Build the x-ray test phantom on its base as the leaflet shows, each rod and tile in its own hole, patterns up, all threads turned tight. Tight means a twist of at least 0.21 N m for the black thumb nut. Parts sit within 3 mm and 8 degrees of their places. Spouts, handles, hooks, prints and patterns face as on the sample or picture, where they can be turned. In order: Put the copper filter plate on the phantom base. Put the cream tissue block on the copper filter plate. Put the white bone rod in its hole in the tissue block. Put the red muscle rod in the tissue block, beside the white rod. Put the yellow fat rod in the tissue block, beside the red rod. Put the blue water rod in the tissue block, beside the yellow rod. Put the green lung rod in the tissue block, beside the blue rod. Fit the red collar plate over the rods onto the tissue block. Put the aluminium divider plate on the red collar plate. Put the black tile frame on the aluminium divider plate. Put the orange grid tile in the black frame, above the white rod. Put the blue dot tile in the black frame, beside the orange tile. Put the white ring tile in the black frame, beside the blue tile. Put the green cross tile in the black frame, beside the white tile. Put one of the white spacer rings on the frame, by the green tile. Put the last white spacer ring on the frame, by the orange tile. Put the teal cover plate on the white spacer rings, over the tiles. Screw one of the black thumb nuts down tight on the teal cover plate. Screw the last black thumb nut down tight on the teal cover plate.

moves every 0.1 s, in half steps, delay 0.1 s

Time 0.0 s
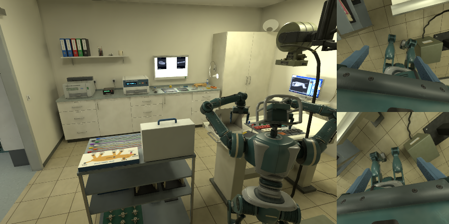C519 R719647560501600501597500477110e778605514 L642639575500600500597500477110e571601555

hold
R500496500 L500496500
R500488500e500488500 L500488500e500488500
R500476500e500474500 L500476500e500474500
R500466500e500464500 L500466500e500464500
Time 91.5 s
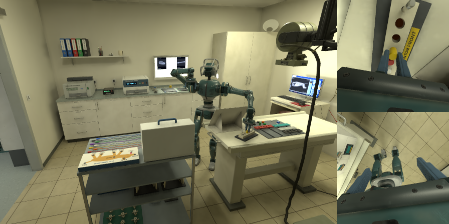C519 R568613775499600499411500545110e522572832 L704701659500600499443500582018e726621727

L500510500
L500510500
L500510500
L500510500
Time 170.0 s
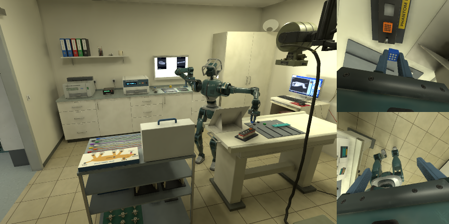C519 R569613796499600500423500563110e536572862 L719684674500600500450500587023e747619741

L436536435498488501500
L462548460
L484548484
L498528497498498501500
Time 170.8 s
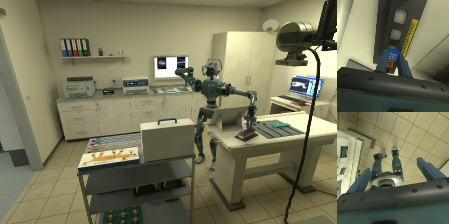C519 R569613796499600500423500563110e536572862 L707694662500600500444500583023e737624730

L502504499
L500510500
L500512500
L500510500
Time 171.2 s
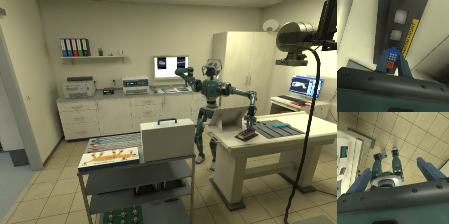C519 R569613796499600500423500563110e536572862 L707695662500600500444500583023e737624730

L502510499
L502512499
L500512500
L500510500
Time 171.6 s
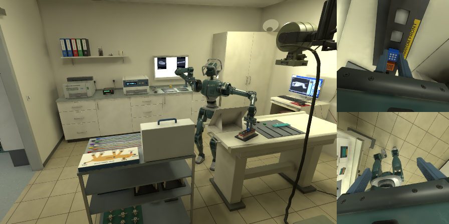C519 R569613796499600500423500563110e536572862 L707698662500600500444500583023e737624730

L500510500
L500510500
hold
hold
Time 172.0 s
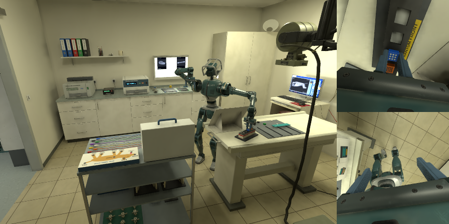C519 R569613796499600500423500563110e536572862 L707700662500600500444500583023e736625730

hold
L500500500498500501510
hold
hold
hold
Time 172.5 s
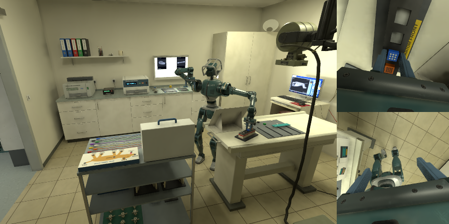C519 R569613796499600500423500563110e536572862 L707700662499600499444501583033e737625730

L500490500
L500470500
L506446506500502500500
L515424515
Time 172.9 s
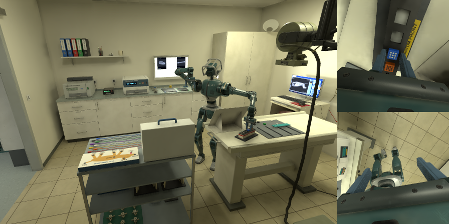C519 R569613796499600500423500563110e536572862 L708695662499600499444501583033e738623731

L534432532502504499500
L555464554502508499500
L570496569501512502504
L576518575501512502500e555480575
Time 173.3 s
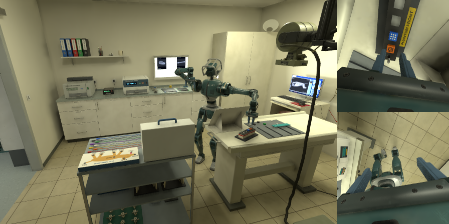C519 R569613796499600500423500563110e536572862 L717684671500600499448501585033e748618743

L576528575500512500500e547482577
L574532576500512500500e540480576
L571532579502512499500e533482571
L564532583503512501500
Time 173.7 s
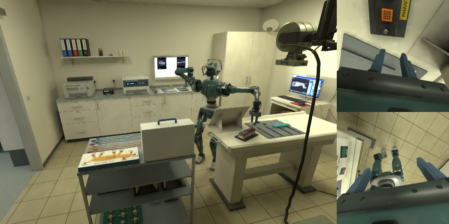C519 R569613796499600500423500563110e536572862 L733690688500600499456501590037e758614760

L554532589501512502500
L541534594500514500500
L522534598502514499500
L502532595502512499500
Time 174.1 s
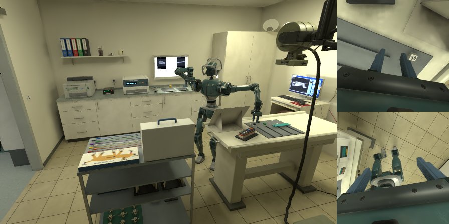C519 R569613796499600500423500563110e536572862 L744698708499600499466500594037e761609776

L489526579500510500500e504488553
L483518555500508500500e502494537
L485510531
L493504513
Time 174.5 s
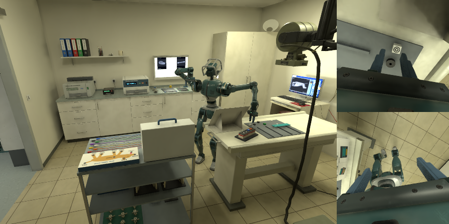C519 R569613796499600500423500563110e536572862 L742703723500600499472501596037e762607784

hold
hold
hold
L502522499
L503542498
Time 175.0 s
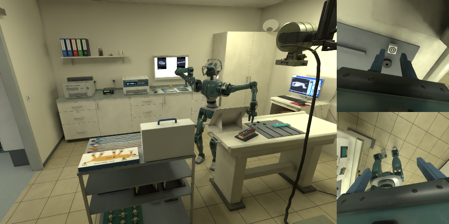C519 R569613796499600500423500563110e536572862 L741704724500600500472500596037e762607783

L502544499
L500534500500500500479
L500520500
hold
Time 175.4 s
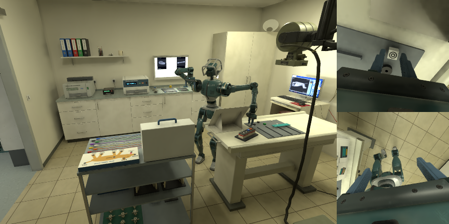C519 R569613796499600500423500563110e536572862 L742712724500600500472500596027e762609779

hold
L500496500
L502480495500500500492
L507460487e502494520
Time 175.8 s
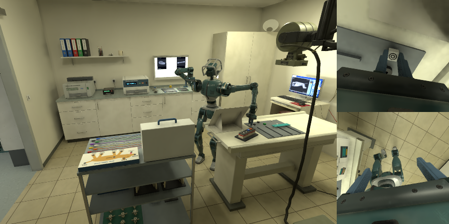C519 R569613796499600500423500563110e536572862 L742712724500600500472500596023e762609779

L523446462500496500500e501500511
L532442434500492500500
L515448412500490500500
L489456401500488500500
